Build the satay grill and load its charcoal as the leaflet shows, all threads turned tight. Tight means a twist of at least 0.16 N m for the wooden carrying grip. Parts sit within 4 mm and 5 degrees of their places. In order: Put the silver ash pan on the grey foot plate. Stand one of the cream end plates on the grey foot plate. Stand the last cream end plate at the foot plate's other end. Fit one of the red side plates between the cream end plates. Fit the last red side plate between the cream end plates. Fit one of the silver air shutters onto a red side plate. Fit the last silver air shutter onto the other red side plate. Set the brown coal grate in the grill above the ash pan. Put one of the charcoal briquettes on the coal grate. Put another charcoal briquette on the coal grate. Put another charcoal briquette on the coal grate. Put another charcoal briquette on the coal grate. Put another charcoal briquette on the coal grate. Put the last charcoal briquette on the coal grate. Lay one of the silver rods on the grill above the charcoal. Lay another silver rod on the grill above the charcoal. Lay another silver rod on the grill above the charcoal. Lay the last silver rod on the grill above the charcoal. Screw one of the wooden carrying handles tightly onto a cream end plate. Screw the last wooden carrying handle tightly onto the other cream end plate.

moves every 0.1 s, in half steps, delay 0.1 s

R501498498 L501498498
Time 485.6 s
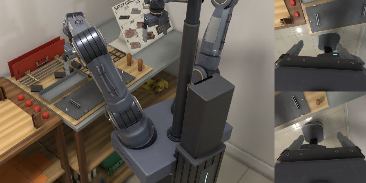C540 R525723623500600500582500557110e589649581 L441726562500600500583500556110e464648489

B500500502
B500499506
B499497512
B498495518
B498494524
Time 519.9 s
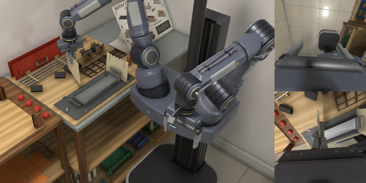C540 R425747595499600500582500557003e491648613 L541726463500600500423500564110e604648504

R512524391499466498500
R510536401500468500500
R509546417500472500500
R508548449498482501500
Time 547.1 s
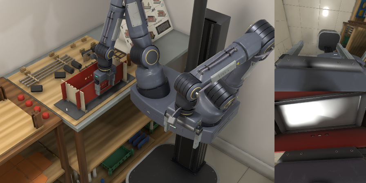C540 R464778590496600503565500576090e489648611 L541726463500600500423500564110e604648504

R504476498
R504454495
R505438497
R504432500
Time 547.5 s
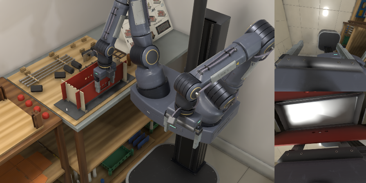C540 R464770589496600503565500576090e499648619 L541726463500600500423500564110e604648504

R503428501e574520570
R501426502
R498422505
R497422513500500500460
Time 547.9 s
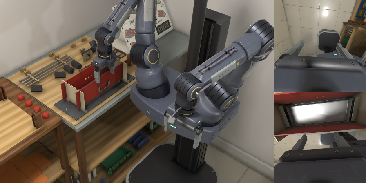C540 R464754590496600503564500576090e514653633 L541726463500600500423500564110e604648504

R491432527500500500460
R484448544499500498460
R477470566
R471488584
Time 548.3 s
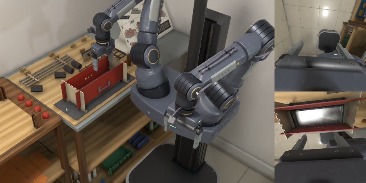C540 R461743598497600502564501576077e524657639 L541726463500600500423500564110e604648504

R468506595502500499460e512506505
R463518600502500499467
R462530598500500500500
R464536597500500500500
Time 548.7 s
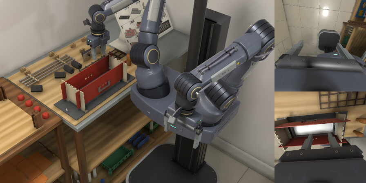C540 R454747619498600501565500576050e524657639 L541726463500600500423500564110e604648504

R466540596e461492498
R466542596502500499500e451496500
R465546594e444500504
R465548594500500500500e440510515
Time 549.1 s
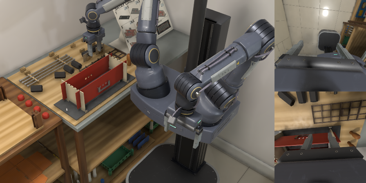C540 R447755638499600501565500576044e515657639 L541726463500600500423500564110e604648504

R465550594e444524535
R466548592e455540552
R465548590e464552561
R468548586502500499500
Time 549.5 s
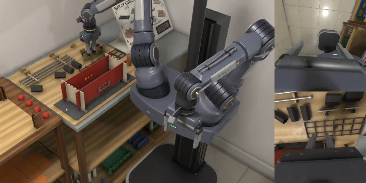C540 R439767660499600500564500576030e505664649 L541726463500600500423500564110e604648504

R476538566
R483526545
R491510522
R497502508
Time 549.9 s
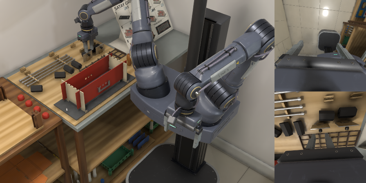C540 R436772668500600500564500576030e502672657 L541726463500600500423500564110e604648504

hold
hold
hold
hold
R500520500
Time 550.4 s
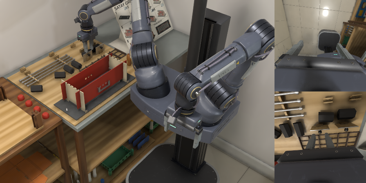C540 R436772668500600501564500576030e502672656 L541726463500600500423500564110e604648504

R500542500501500502500
R502548499
R502538499501500502500
R503520501
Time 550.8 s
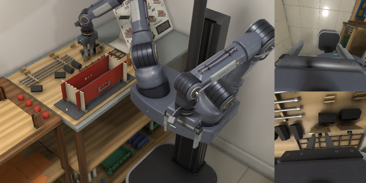C540 R436780668499600501564500576030e500676660 L541726463500600500423500564110e604648504

R502506499
hold
R502498499501500502470
hold
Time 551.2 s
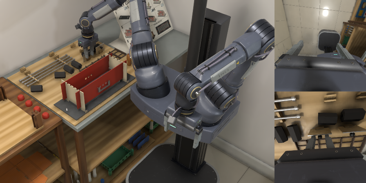C540 R436782668498600502564500576030e499677660 L541726463500600500423500564110e604648504

hold
hold
hold
hold
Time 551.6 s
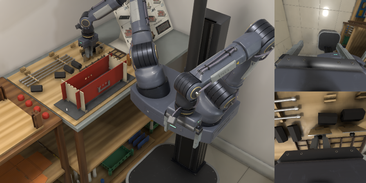C540 R436782668498600502564500576012e500677660 L541726463500600500423500564110e604648504

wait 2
R502476499
R502452499
R503428496
R504416491
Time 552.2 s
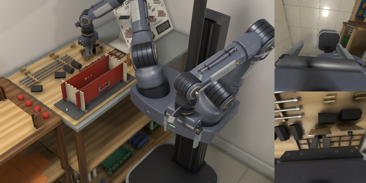C540 R436776668498600502564500576012e502672656 L541726463500600500423500564110e604648504

R511406474
R519408454
R528420432e536444434
R534436417497500499500
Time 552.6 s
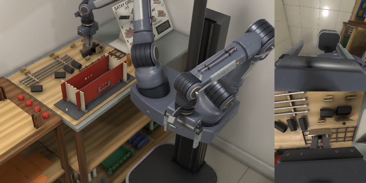C540 R438757662498600502564500576012e508660644 L541726463500600500423500564110e604648504

R539454406
R541466400e550478466
R542474398499500498500e552492483
R540476399e551502494
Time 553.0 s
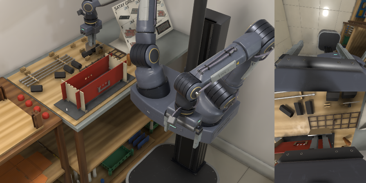C540 R446748642498600501564500577012e518655636 L541726463500600500423500564110e604648504

R541478400e546508501
R540478399
R540480399
R540482399
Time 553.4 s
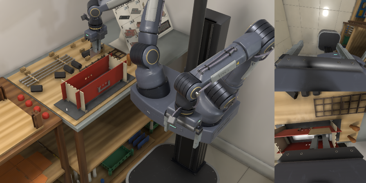C540 R454744621499600502564499577012e526656635 L541726463500600500423500564110e604648504

R540486399
R541490396
R539500401497500499500e480500506
R537510409e468496503
